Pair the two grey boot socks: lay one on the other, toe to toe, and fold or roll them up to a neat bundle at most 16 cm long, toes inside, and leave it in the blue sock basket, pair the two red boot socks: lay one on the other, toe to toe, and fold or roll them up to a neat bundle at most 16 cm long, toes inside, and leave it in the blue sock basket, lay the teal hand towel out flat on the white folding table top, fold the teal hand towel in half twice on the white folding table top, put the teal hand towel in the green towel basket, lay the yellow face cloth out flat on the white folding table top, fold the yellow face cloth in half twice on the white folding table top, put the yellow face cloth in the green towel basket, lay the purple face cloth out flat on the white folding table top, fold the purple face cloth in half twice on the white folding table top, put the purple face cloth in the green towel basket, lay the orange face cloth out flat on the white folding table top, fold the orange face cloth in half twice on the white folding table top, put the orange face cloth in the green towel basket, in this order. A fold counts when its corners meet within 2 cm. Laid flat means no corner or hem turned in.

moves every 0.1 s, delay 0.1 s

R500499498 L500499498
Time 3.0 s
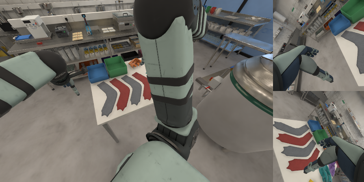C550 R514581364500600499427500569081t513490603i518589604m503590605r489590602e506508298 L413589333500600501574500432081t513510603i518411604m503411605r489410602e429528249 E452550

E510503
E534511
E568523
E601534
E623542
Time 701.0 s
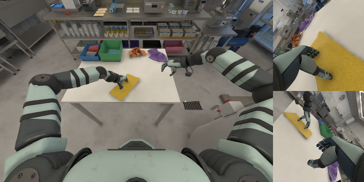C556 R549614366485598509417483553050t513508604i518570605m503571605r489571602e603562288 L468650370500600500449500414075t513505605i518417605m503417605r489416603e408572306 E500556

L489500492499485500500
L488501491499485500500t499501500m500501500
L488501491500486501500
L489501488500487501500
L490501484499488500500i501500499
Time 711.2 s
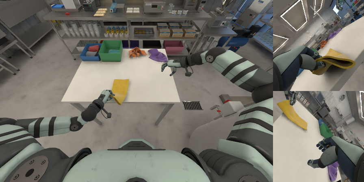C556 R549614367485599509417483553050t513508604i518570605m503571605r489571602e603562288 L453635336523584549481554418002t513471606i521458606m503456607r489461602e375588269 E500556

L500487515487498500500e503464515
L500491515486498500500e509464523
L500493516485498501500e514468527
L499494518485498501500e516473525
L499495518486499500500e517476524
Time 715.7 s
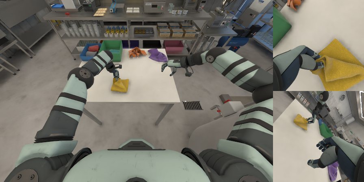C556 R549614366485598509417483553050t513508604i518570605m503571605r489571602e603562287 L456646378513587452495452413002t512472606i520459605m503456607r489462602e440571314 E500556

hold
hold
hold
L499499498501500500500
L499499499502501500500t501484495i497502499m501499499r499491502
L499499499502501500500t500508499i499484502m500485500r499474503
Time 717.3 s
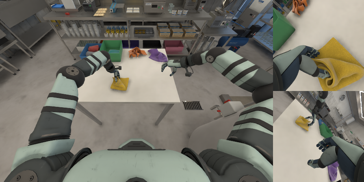C556 R549614366485598509417483553050t513508604i518570605m503571605r489571602e603562287 L455646380513591460494461408066t513499605i517422605m504420604r490420601e431568313 E500556

L500499501504500499500m500500501r500502501
L499500501503500500500t500495501i500504501m500502501r500506501
L499500501503500500500t500490501i500506501m500504501r500507501
L500500501503500499500t500490500i500506500m500504500
L500499501503500499500t500492500i500505500
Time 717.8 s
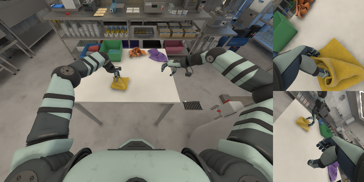C556 R549614366485598509417483553050t513508604i518570605m503571605r489571602e603562287 L456646382514593466494467406059t513495605i517425606m504423605r490424602e428568313 E500556

L500499501503500499500t500496499m500502500r500503500e498505500
L500499501503501499500i500503500m500504500r500506500e498505500
L499500500503501499500r500507500e498505499
L499499500503501500500i500503500m500504500r500507500
L499499501503500500500i500503500m500504500r500506500
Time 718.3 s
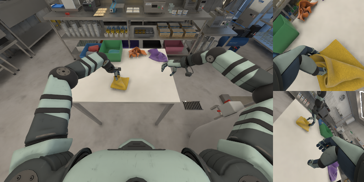C556 R549614366485598509417483553050t513508604i518570605m503571605r489571602e603562287 L456646383515594471492472404045t513487605i517431606m504428605r490432602e425568312 E500556

L500499501503500499500
L500500500503500499500m500503500r500503500
L499499500503500499500
L500499500i501501500r500502500
Lm500501500
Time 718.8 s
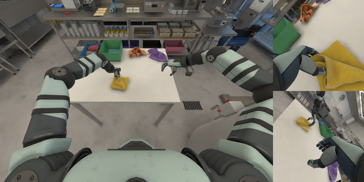C556 R549613366485598509417483553050t513508604i518570605m503571605r489571602e603562287 L456646384516596476492477403042t513487605i517434606m504433605r490438602e422568311 E500556

hold
Lt500499500i500501500r500501500
Lm500501500
hold
Li500501500r500501500
L499499499t500499500m500501500
hold
Li500501500r499501500
Lm500501500
Lt500499500
Li500501500r500501500
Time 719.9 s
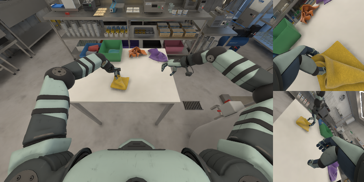C556 R549613366485598509417483553050t513508604i518570605m503571605r489571602e603562287 L456645385516596476492478403037t513486605i518437606m504435605r489441602e422568312 E500556

hold
Lt500499500m499501500
Li500501500r500501500
Lm500501500
Lt500499500m500501500
L500500499501501500500i500501500r500501500
L500500498502501501500t500499500m500501500
L499501498503500501500t500499500
L499501498505500501500i500501500m500501500r500501500
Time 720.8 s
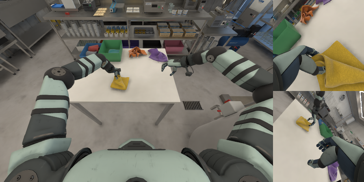C556 R549613366485598509417483553050t513508604i518570605m503571605r489571602e603562287 L456646384515596478491479403034t513484605i518439606m503437605r489443602e422568311 E500556

L500503498506501501500t500499500
L500503497506501501500m500501500
L500502497505501501500t500499500i500501500r500501500
L500501498504501501500t500499500m500501500
Lt500499500
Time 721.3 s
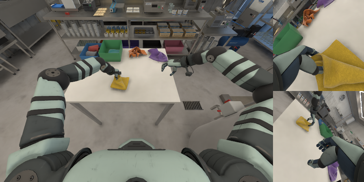C556 R549613366485598509417483553050t513508604i518570605m503571605r489571602e603562287 L456647384513598487490488401031t513483605i518440606m503438605r489444602e417568310 E500556

L499500499501500500500i500501500m500501500r500501500
Lt500498500
hold
L500500498m500501500r500501500
Li500501499
hold
Lt500501500i500499500m500499500r500498500
L499499501501500500500t500509500i500490501m500490501r500488501
